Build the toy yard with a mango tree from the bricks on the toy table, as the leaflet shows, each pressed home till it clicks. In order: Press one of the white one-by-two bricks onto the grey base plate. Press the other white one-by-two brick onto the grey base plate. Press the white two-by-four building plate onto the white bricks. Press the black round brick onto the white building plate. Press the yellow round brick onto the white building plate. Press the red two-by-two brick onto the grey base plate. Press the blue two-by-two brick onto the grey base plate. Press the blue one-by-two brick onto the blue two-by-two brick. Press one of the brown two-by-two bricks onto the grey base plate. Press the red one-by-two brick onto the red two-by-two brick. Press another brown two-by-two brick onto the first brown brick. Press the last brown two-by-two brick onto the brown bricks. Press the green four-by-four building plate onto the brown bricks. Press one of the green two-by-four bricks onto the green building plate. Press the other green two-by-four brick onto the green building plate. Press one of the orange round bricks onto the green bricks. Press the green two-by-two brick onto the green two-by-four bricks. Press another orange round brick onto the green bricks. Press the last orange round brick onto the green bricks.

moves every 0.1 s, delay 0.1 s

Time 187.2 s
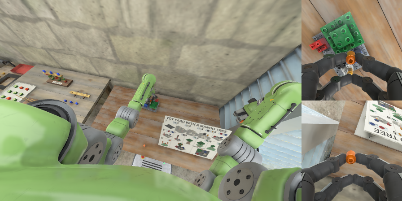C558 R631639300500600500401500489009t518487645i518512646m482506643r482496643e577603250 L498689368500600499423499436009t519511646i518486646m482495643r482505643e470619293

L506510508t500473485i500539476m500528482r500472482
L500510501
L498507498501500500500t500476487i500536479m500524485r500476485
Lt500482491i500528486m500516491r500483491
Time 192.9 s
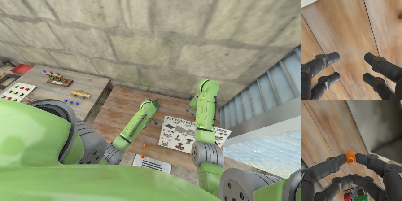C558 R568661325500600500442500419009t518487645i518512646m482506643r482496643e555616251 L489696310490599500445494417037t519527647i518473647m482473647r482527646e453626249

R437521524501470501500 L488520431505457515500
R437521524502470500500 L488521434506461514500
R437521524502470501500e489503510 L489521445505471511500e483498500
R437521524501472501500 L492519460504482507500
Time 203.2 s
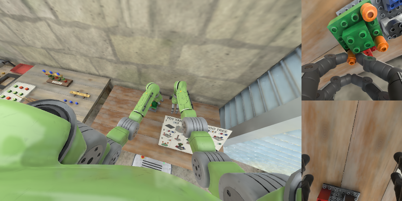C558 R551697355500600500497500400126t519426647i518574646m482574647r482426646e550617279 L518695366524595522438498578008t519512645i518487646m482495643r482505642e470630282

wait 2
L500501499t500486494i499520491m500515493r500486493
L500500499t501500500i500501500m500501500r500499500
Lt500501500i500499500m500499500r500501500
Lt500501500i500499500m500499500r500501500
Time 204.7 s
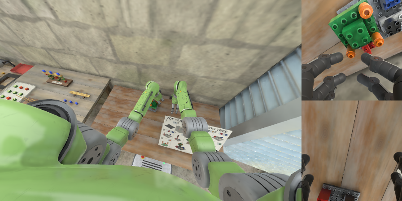C558 R551696355500600500497500400126t519426647i518574646m482574647r482426646e550617279 L518689366524595521439498579031t519524646i518477646m482480645r482520645e469629282

L493442509495519512500t500518500i500481500m500479500r500521500
L492442509493522514500t500518500i500481500m500480500r500520500
L491441510492522513500t500518500i500481500m500481500r500520500
L492443509492520511500t500519500i500481500m500481500r500519500
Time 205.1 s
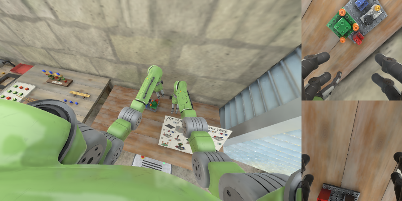C558 R551696355500600500497500400126t519426647i518574646m482574647r482426646e550617279 L514666369511599510462495592076t518546647i518454647m482455647r482545646e475616293

L493453507494515508500t500516500i500481500m500481500r500519500
L495467504497509505500t500514501i500483500m500483500r500517500
L497483501
Lt500506500
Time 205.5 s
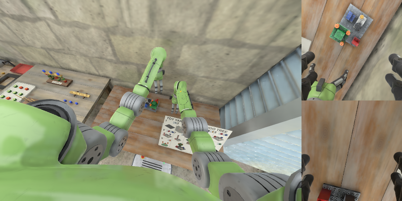C558 R550697355500600500497500400126t519426647i518574646m482574647r482426646e550617278 L511648372501600501483500599116t518566647i518433647m482434647r482566647e479601303

L499499499t500504499m500499500
Lt500502499
hold
hold
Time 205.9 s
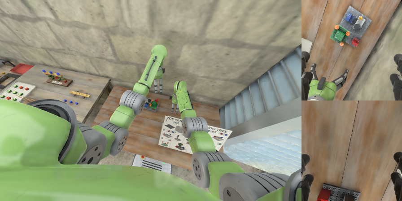C558 R551696355500600500497500400126t519426647i518574646m482574647r482426646e550617279 L511645372500600500484500599126t518574647i518426647m482426647r482574647e479600304

hold
hold
hold
hold
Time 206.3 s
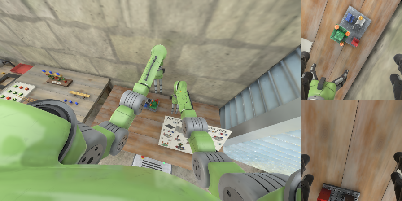C558 R551696355500600500497500400126t519426647i518574646m482574647r482426646e550617279 L511645372500600500484500599126t518574647i518426647m482426647r482574647e479600304

hold
hold
hold
hold
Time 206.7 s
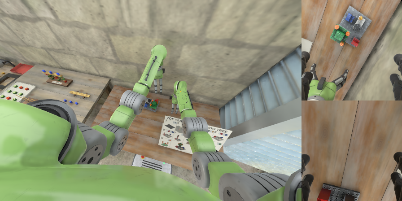C558 R551696355500600500497500400126t519426647i518574646m482574647r482426646e550617279 L511645372500600500484500599126t518574647i518426647m482426647r482574647e479600304

done
